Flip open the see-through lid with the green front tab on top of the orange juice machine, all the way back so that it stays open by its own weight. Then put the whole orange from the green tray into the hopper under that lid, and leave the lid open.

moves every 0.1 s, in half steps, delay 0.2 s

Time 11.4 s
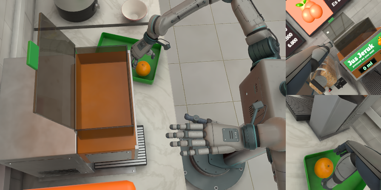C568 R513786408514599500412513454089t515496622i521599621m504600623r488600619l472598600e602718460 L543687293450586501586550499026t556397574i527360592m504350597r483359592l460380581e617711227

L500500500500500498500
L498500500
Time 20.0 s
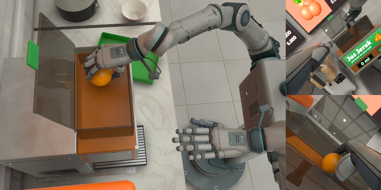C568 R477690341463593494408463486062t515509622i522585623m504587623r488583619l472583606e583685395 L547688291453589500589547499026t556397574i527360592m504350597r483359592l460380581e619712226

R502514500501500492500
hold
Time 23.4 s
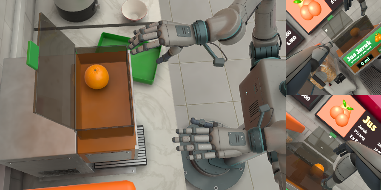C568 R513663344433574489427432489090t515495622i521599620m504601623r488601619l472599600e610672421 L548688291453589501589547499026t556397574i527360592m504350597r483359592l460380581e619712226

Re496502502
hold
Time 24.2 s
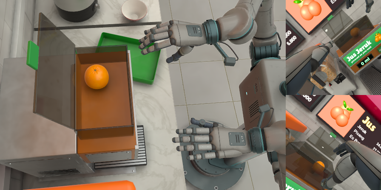C568 R518663344434575489426433488090t515495622i521599620m504601623r488601619l472599600e610674424 L548688291453588500588547499026t556397574i527360592m504350597r483359592l460380581e619712226

hold
hold
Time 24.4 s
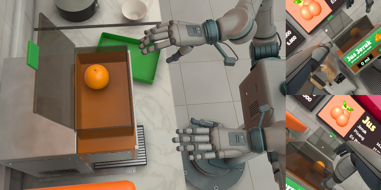C568 R518663344434575489426433488090t515495622i521599620m504601623r488601619l472599600e610674424 L548688291453588500588547499026t556397574i527360592m504350597r483359592l460380581e619712226

hold
hold
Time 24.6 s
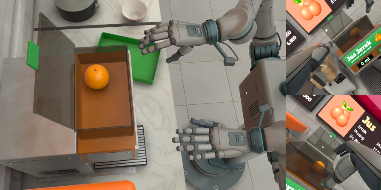C568 R518663344434575489426433488090t515495622i521599620m504601623r488601619l472599600e610674424 L548688291453589500589547499026t556397574i527360592m504350597r483359592l460380581e619712226

done
